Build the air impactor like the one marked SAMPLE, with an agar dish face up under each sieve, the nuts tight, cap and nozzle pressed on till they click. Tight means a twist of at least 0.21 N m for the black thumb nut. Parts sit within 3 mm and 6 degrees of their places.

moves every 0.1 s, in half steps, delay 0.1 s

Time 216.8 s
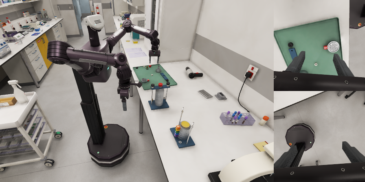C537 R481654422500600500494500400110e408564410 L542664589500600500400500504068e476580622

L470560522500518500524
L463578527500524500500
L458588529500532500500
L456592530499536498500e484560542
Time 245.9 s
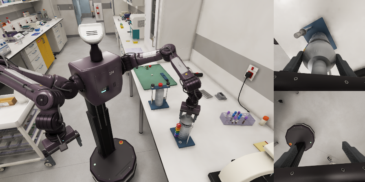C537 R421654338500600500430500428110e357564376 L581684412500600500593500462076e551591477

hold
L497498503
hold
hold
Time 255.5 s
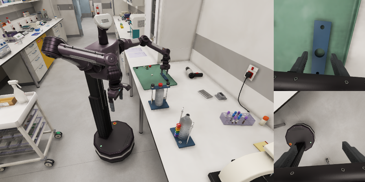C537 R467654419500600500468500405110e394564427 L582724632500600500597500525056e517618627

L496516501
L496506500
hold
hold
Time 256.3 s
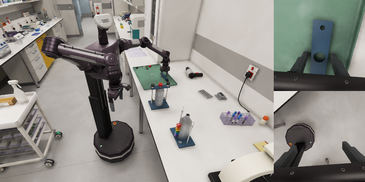C537 R467654419500600500468500405110e394564427 L582728632500600500597500525056e517620626

hold
hold
L496496500
L496486500
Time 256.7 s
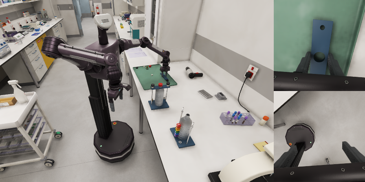C537 R467654419500600500468500405110e394564427 L582728632500600500597500525040e517620626

L497470499500500500492
L498448494
L496428489
L492416467500494500500
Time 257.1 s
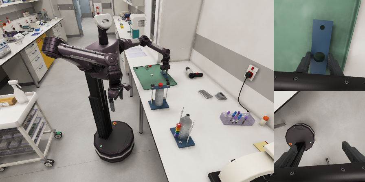C537 R467654419500600500468500405110e394564427 L582718631500600500597500525040e515615629

L487414443500490500500
L482418425500486500500
L483424417500484500500
L482428415500484500500
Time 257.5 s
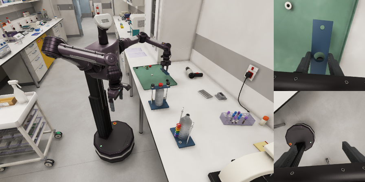C537 R467654419500600500468500405110e394564427 L580701616501600500594499534040e511608633

L482430413501484502500
L482430415501484502500
L484430414498484501500e514464475
L482430413498484501500e517448466
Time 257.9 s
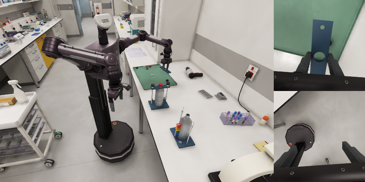C537 R467654419500600500468500405110e394564427 L577686597500600500589500546040e512602631

L482428413500484500500e515444462
L482430415500486500500e516442453
L482432419500486500500e511438451
L485438427500488500500e507446452
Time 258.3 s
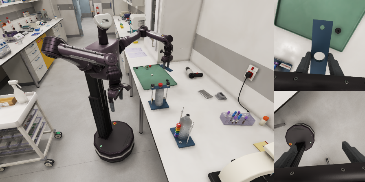C537 R467654419500600500468500405110e394564427 L573671578500600500583500556040e515589622

L487448439500492500500e506454455
L490464457e504468466
L493478475
L495490491
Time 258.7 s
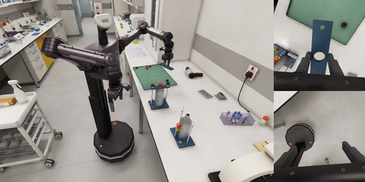C537 R467654419500600500468500405110e394564427 L571662568500600501581500559040e515582615

hold
hold
L498498501
hold
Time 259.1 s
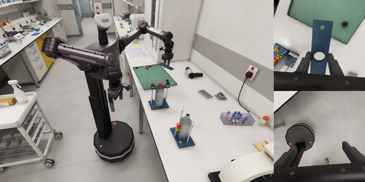C537 R467654419500600500468500405110e394564427 L571662568500600500581500559040e515582615

hold
B502498498
B506492491
B513482482
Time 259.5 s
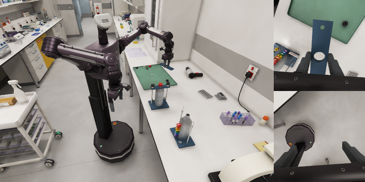C537 R466654418500600500467500406110e393564425 L572662565500600500582500558040e517582613

B520473472
B526464464
B531457457
B534452452
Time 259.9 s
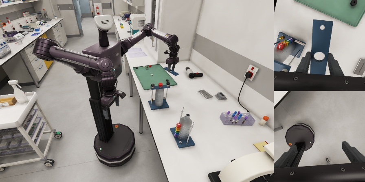C537 R461654399500600500459500409110e390564416 L579662537500600500586500550040e526582593

B536449448
B537447447
B536448448
B535450450
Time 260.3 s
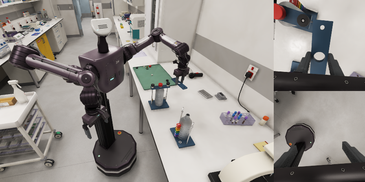C537 R443654364500600500443500418110e374564391 L584662478500600500594500534040e543582540

B532454453
B529460458
B524466465
B519475474
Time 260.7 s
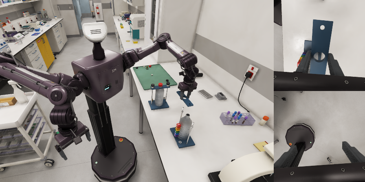C537 R428655342500600501434501425110e364564380 L581662439500600501597500523040e548582510

B512484484
B505493493
hold
hold
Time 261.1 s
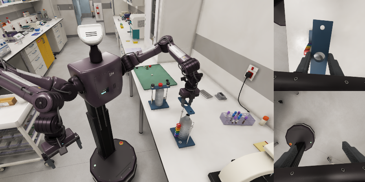C537 R422654336500600501431500428110e358564374 L579662426500600501598500519040e549582494

hold
hold
hold
hold
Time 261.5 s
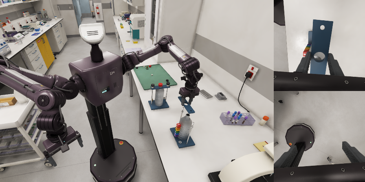C537 R422654336500600500431500428110e359564374 L580662426500600500598500519040e549582493

hold
hold
hold
L499498492
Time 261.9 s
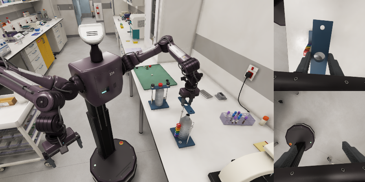C537 R422654336500600500431500428110e359564374 L579662426500600500598500519040e549582493

L501500474
L501502452
L502504439
L501510446
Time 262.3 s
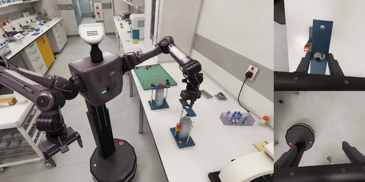C537 R422654336500600500431500428110e359564374 L580663417500600501598500519040e549582483

L499514464
L499516487
L499514503
hold
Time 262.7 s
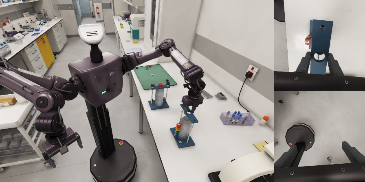C537 R422654336500600500431500428110e359564374 L580667412500600501598500519040e549583479

hold
hold
hold
L498498501
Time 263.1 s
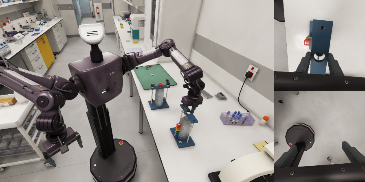C537 R422654336500600500431500428110e359564374 L580667412500600500598500519040e549584479

hold
L500498504
hold
hold
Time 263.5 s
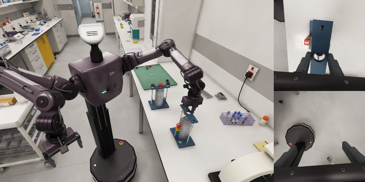C537 R422654336500600500431500428110e359564374 L580667412500600500598500519040e549584479

hold
L499504503500498500500
L499510503
L500512504
L500514504
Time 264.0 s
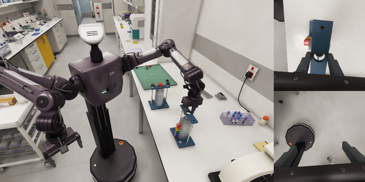C537 R422654336500600500431500428110e359564374 L581669412500600500598500520040e550585478

L499520503
L499526503
L499530503
L499532503
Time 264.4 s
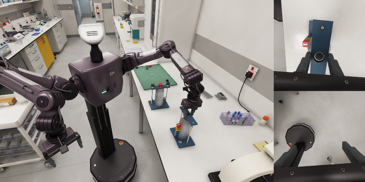C537 R422654336500600500431500428110e359564374 L581674412500600501598500520040e551587478

L497526503
L499520503500500500504
L499510503
hold
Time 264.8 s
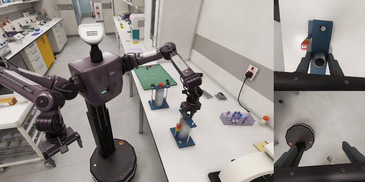C537 R422654336500600500431500428110e359564374 L581679412500600501598500519040e551589478

hold
hold
hold
hold
L499502503500500500512
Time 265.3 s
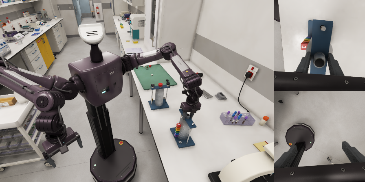C537 R422654336500600500431500428110e359564374 L581679412500600501598500519040e551589478

hold
hold
hold
L499492503
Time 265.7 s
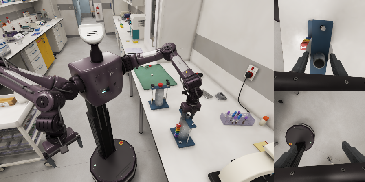C537 R422654336500600500431500428110e359564374 L581679412500600501598500519052e551589478

L499484503
L500468504
L498448505
L495440515
